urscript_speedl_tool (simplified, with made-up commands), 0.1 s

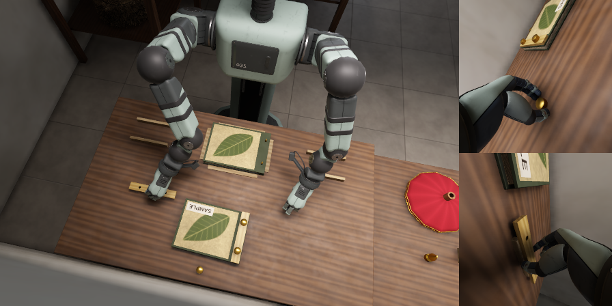R -233 999 303, -54 83 11, -20 0 -98, 13, tips 13 21 105, 13 58 105, 5 36 62, -8 34 55. L 229 1007 265, 0 100 -1, 52 1 86, 29, tips 13 -20 104, 20 -62 105, 5 -61 105, -8 -34 55. Base. Camera 1020, 2 91 40, 100 -2 0

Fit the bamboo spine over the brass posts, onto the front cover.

right: speedl(in_tool([-0.011, 0.000, -0.019, 0.00, 0.00, 0.00]), a=5)
right: rq_move(213)
right: set_thumb([0.000, 0.033, -0.004])
right: set_index([0.000, 0.000, 0.000])
right: set_middle([0.000, 0.000, 0.000])
right: set_ring([0.000, 0.000, 0.000])
left: speedl(in_tool([0.000, 0.000, 0.000, 0.00, 0.00, 0.00]), a=5)
left: rq_move(154)
left: set_thumb([0.000, 0.000, 0.000])
left: set_index([0.000, 0.000, 0.000])
left: set_middle([0.000, 0.000, 0.000])
left: set_ring([0.000, 0.000, 0.000])
set_base([0.000, 0.000, 0.00])
